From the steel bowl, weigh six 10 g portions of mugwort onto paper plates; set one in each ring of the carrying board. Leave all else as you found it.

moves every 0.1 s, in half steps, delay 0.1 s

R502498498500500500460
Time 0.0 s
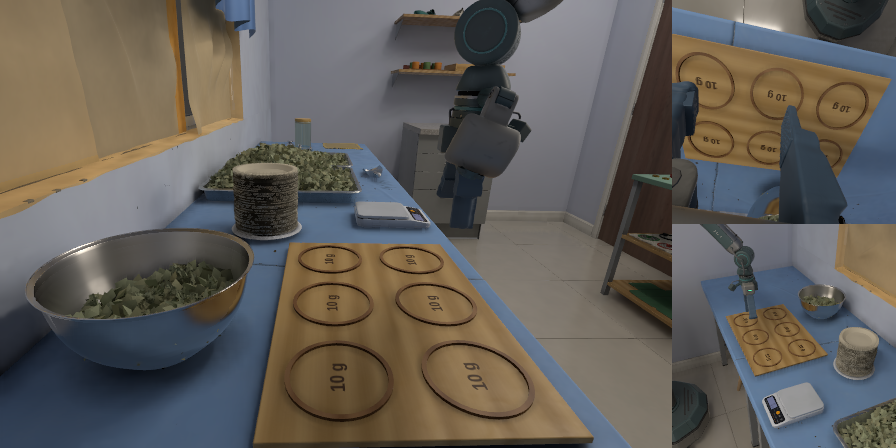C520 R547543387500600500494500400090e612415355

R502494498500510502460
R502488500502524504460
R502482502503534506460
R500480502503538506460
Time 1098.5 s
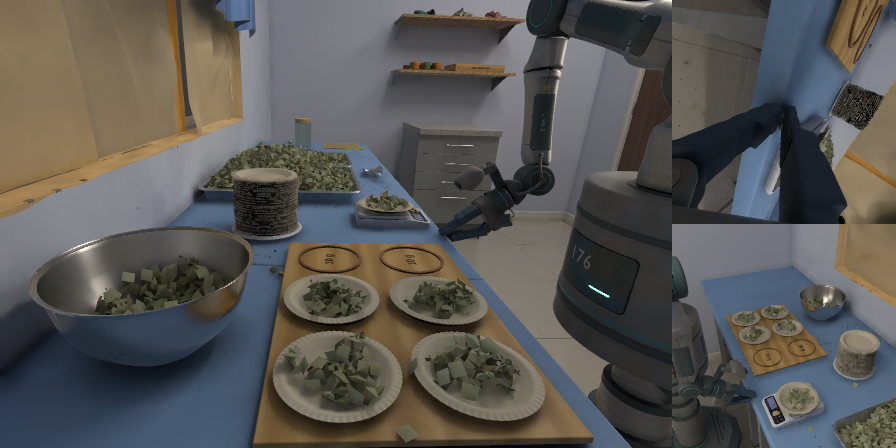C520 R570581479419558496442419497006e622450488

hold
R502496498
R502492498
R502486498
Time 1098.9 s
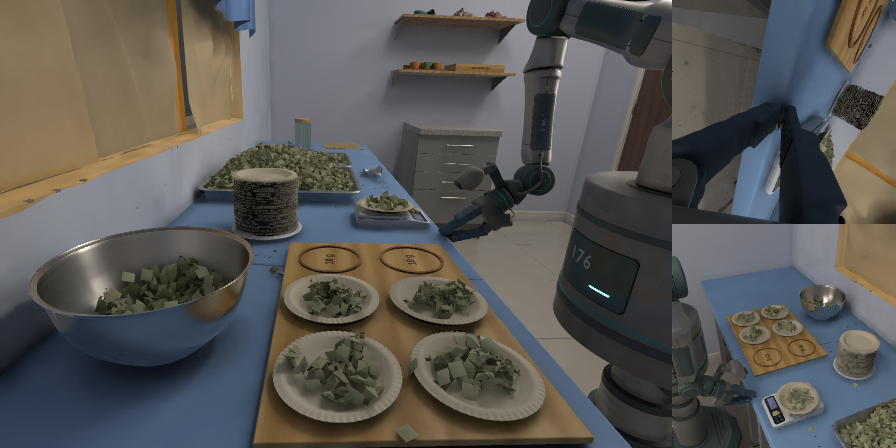C520 R570581479419558496442419497007e622450488

R502480498500500502503
R500472498500500502503
R490462500500500500496
R482458497
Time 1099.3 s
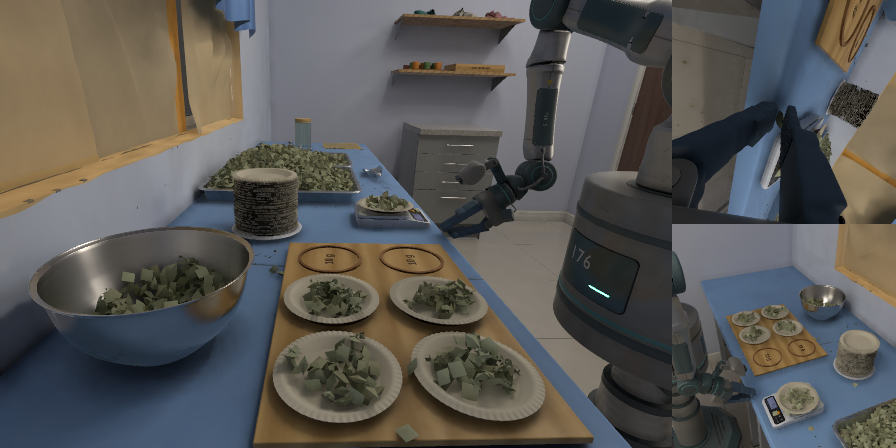C520 R570577479418557496443418498010e623447486

R484472497
hold
hold
hold
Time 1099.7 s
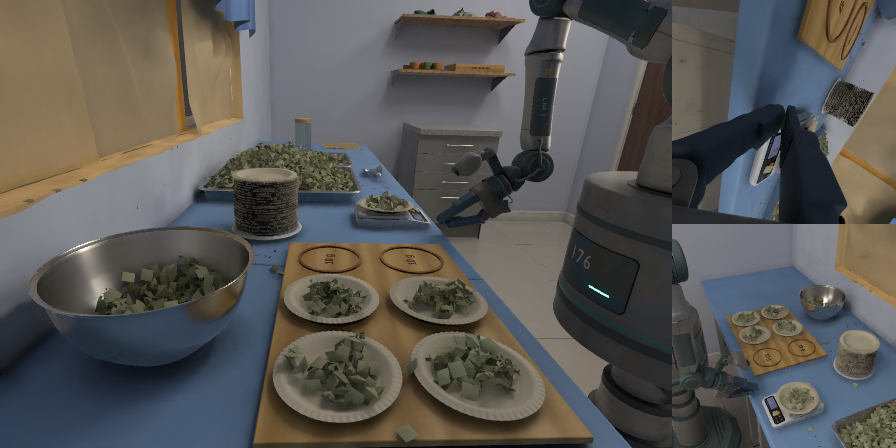C520 R567573479419558496442419497003e620441483

R502496498
hold
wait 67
R498488500496496492500
R494480502491492484500
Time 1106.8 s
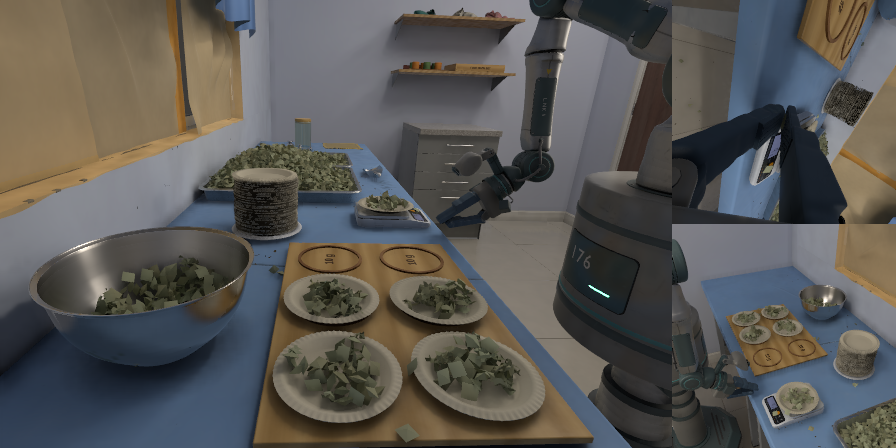C520 R567573479419558496442418497003e620441483

R492474504489490475500
R492476503490492473500
R493474507492496471500
R493476507495496469500
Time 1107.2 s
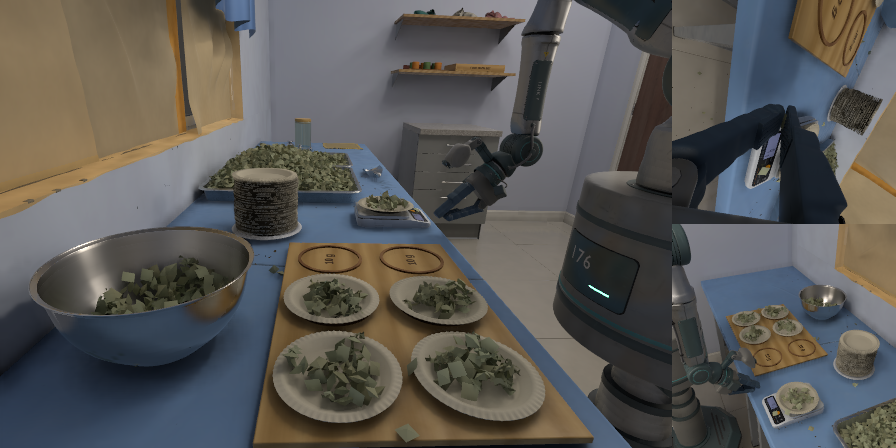C520 R566569480428568488431428499003e616431477

R493476507499498470500
R491476507503500470500
R491476509504502472500
R489478511508504473500
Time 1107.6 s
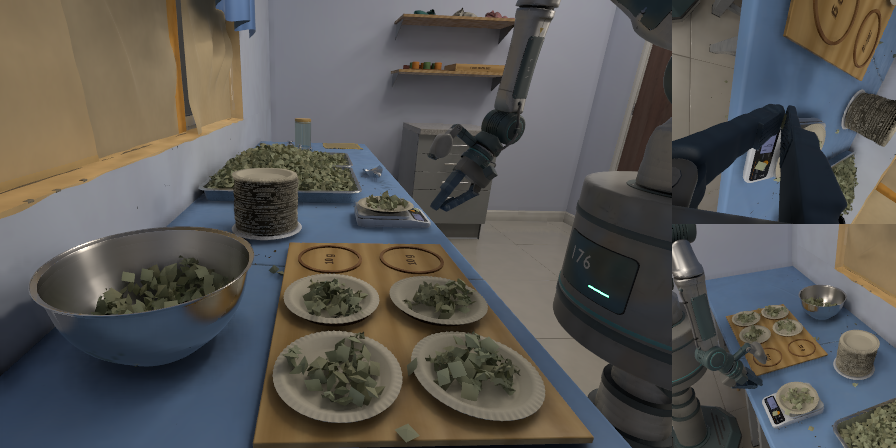C520 R564565482444582486418443499003e610421467

R489480511510506475500
R487480511511508475500
R487480513513510477500
R486482516516512480500
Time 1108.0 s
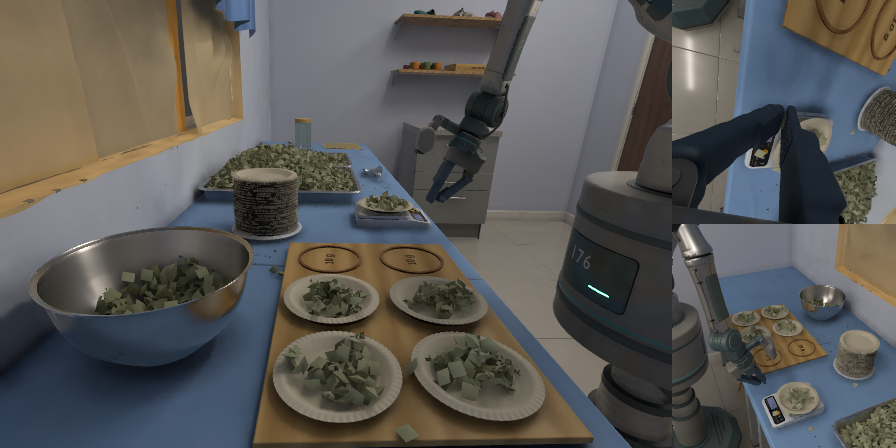C520 R561561484459591493409459500003e605414458

R484484516518512482500
R484486516520514484500
R481486519519514487500
R479490519519514491500
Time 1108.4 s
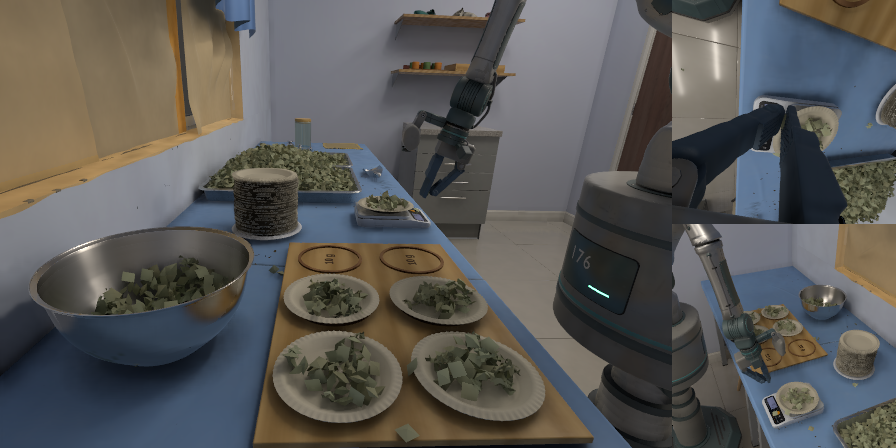C520 R558558488472596507404471504002e600410451

R479494518520514494500
R482496516520516496500
R484496514520516499500
R481496517521516503500
